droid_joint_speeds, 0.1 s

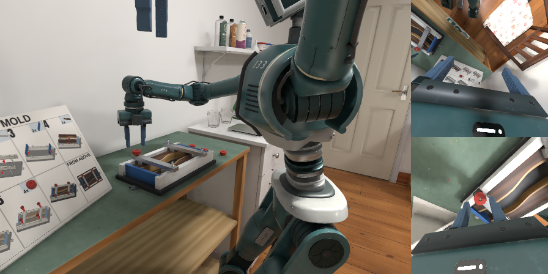R joints 68 36 -66 90 -107 101 109, 505 -184 958, 0 0 -100, -87 -50 0, 43. L joints -11 136 47 101 -38 103 -138, 332 252 1308, 0 0 -100, 0 100 0, 110. Torso joints 430. Base. Camera 223 721 1262, 3 -96 -28, -100 -4 4

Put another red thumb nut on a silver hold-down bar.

[0.00, 0.01, 0.00, 0.06, 0.00, 0.01, 0.04, 0.61, 0.04, -0.04, 0.00, 0.04, 0.00, 0.01, 0.01, 0.00, 0.000, -0.033, 0.017, -0.10]
